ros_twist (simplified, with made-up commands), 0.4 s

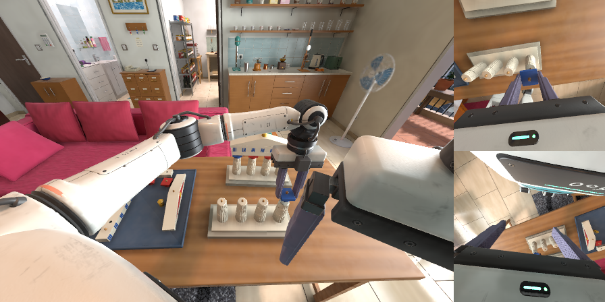R 248 -61 374, 0 0 -100, 1 100 0, 128. L 504 17 186, -12 -6 -99, 48 -88 0, 43. Base. Camera 146 41 593, 69 38 -61, 48 -88 0

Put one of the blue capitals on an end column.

right_twist: {linear: {x: 0.000, y: 0.000, z: 0.000}, angular: {x: 0.00, y: 0.00, z: 0.00}}
right_gripper: {position: 0.128}
left_twist: {linear: {x: 0.014, y: -0.010, z: -0.019}, angular: {x: 0.02, y: -0.01, z: 0.02}}
left_gripper: {position: 0.028}
cmd_vel: {linear: {x: 0.000, y: 0.000}, angular: {z: 0.000}}
